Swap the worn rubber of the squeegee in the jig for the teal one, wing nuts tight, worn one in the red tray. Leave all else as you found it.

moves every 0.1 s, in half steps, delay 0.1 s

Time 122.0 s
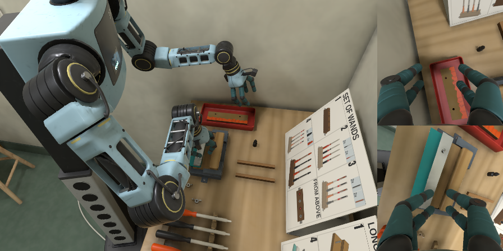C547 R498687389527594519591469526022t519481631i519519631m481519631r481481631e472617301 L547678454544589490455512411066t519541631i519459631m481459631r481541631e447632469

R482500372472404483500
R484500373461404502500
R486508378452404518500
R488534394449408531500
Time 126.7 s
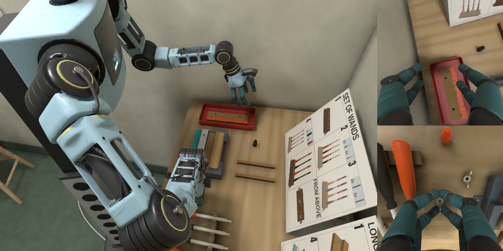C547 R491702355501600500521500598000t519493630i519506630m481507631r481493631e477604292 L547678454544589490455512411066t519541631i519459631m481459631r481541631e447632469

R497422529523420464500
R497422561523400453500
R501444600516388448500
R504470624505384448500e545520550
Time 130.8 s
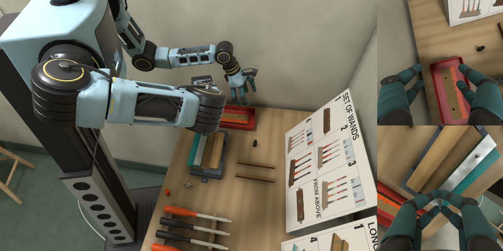C547 R501690420500600500411500454000t519492630i519506630m481507631r481493631e499598353 L547678454544589490455512411066t519541631i519459631m481459631r481541631e447633469

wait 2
R498500499
R498502499
R498506499502500501500
R498510499
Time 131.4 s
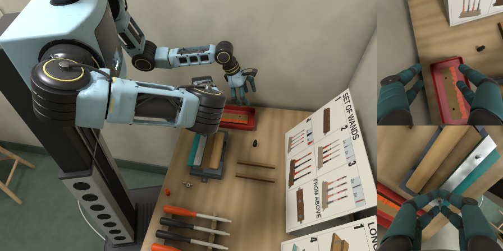C547 R501690420500600500411500454000t519492630i519506630m481507631r481493631e499598353 L547678454544589490455512411066t519541631i519459631m481459631r481541631e447632469

R499512497
R499512497t500505499i501492497r500512494
hold
hold
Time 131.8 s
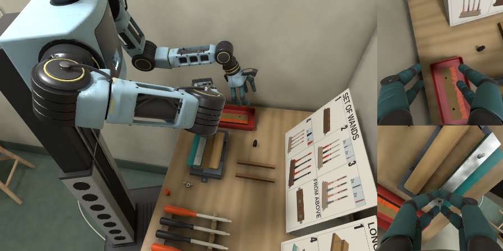C547 R501692420500600500411500454000t519492631i519506630m481507631r481493631e498599353 L547678454544589490455512411066t519541631i519459631m481459631r481541631e447632469

hold
R496502499500550500500i501491496m501487494r501513494e497504501
R496502499500600500500t499506497i501490495m501487493r501513493
R494502498500640500500
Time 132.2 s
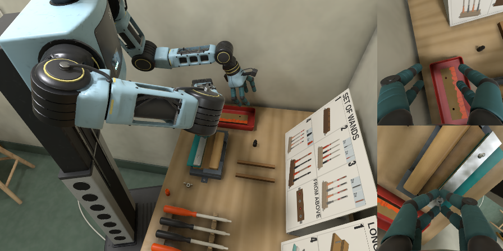C547 R501692420500600500406500466000t519492631i519506631m481507631r481493631e498600353 L547678454544589490455512411066t519541631i519459631m481459631r481541631e447632469

R496502499500652500500
R496502500500656500500e488522491
R496500500500656500500
R497500501500656500500
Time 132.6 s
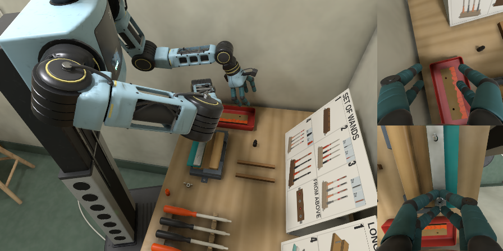C547 R500693420500600500413500549000t518492631i519505630m481508630r481493630e496604352 L547678454544589490455512411066t519541631i519459631m481459631r481541631e447632469

R497500501502656501500
R497502501502656501500e484526491
R497502501502656501500
R500500500500654500500
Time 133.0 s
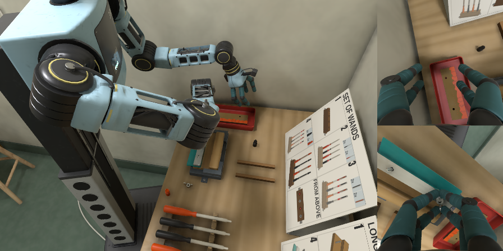C547 R500693421500600500485500599000t518492631i519505630m481508630r481493630e494608350 L547678454544589490455512411066t519541631i519459631m481459631r481541631e447632469

R500500500500654500500
R500500500500654500500e480526496
R500500500500656500500
R501500498500656500500
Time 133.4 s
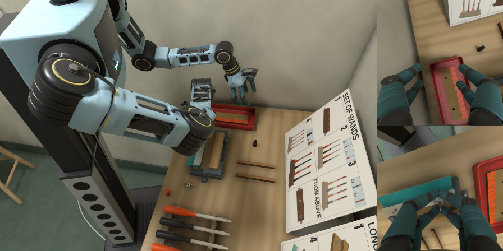C547 R500693421500600500567500574000t518492631i519505630m481508630r481493630e490613349 L547678454544589490455512411066t519541631i519459631m481459631r481541631e447632469

R501500498502656501500
R501500498500654500500e474526494
R500500496500654500500
R499500497500654500500
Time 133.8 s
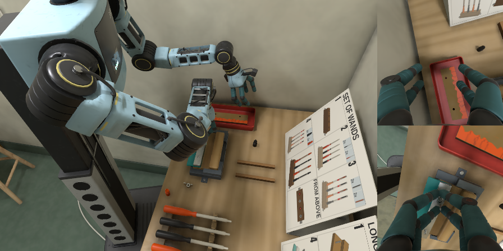C547 R501693421499600500600501493000t518492631i519505630m481508630r481494630e486617349 L547678454544589490455512411066t519541631i519459631m481459631r481541631e447632469

R500500496501650498500e470526499
R499500497501624498500
R499500497500592500500t500505498i500494497m500489495r500509496
R499500497500552500500t500502500i500498499m500496499r500503499
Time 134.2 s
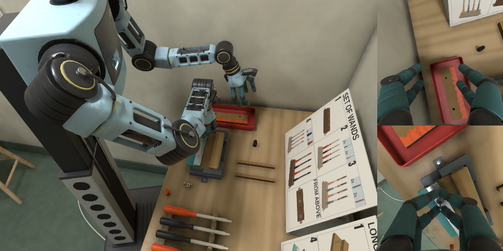C547 R501693421500600501563501423000t518492631i519505630m481508630r481493630e481621348 L547678454544589490455512411066t519541631i519459631m481459631r481541631e447632469

Rt500499500i500501500m500501500r500499500
Rt500497500i500503500m500503500r500497500
Rt500495500i500504500m500504500r500496500
hold
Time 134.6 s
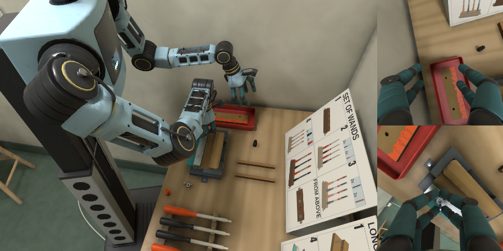C547 R501693421500600500550501413001t518490631i519507630m481510631r481491630e480622348 L547678454544589490455512411066t519541631i519459631m481459631r481541631e447632469

Rt500498500i500504500
Rt500499500i500504500m500502500r500498500
R498496499r500498500
R498482499t500499500i500503501r500498501
R498468499500492500500t500505500i500497501m500495500r500503501
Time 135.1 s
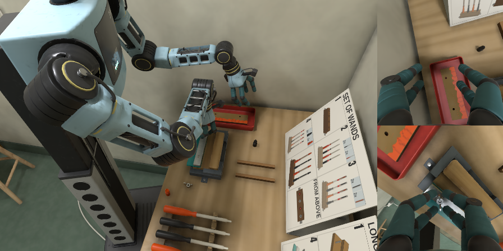C547 R501693421500600500550500414010t518487631i519512630m481513631r481488630e480622348 L547678454544589490455512411066t519541631i519459631m481459631r481541631e447632469

R499470497500452500500m500495500
R497482497500404500500i500495500r500505500e531476493
R497492497501368498500t500505500i500494500m500495500r500506500e538470498
R497496497501352498500t500505500i500494500m500495500r500505500e538468498
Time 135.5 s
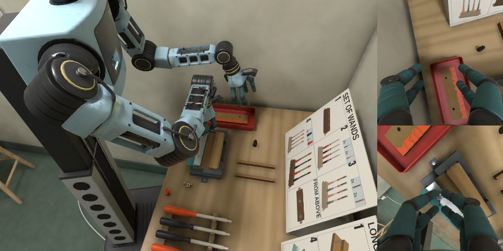C547 R501689421500600500575500434002t518491631i519509631m481509631r481491631e484619347 L547678454544589490455512411066t519541631i519459631m481459631r481541631e447632469

R499498497500348500500t500501499i500498499m500499499r500502499
R497500497500348500500t500505498i500492497m500493497r500508497
R499498497500348500500i500493497r500507497
R496498499500348500500m500494498e529466507
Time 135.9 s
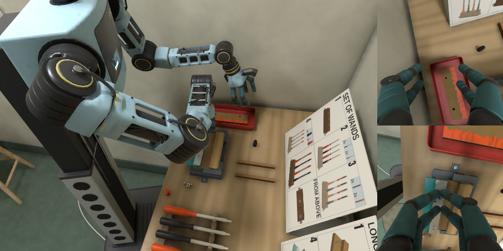C547 R501688421500600501599500516000t518494631i519506631m481507631r481494631e489614347 L547678454544589490455512411066t519541631i519459631m481459631r481541631e447632469

R499498497500348500500
R498500499500348500500
R499500497500348500500m500494498
R499498497498346499500t500503499
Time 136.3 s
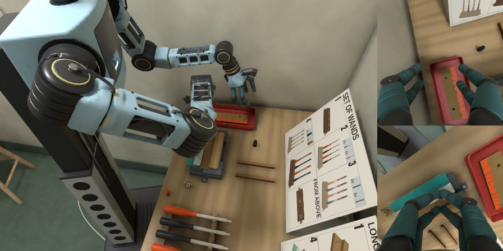C547 R501688421500600501550499587000t518494631i519507631m481507631r481494631e494609348 L547678454544589490455512411066t519541631i519459631m481459631r481541631e447632469

R499498497498346499500m500495498r500505498e519468512
R498498499500348500500i500494498
R498498499500348500500
R498498499500348500500
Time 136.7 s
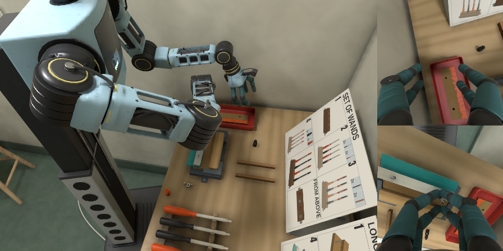C547 R501688421500600501464500593000t518494631i519506632m481507631r481494631e497604350 L547678454544589490455512411066t519541631i519459631m481459631r481541631e447632469

R499498497500346500500t500503498i500495497e514472514
R499500497500346500500
R499500497500348500500
R498502499500358500500t500502499
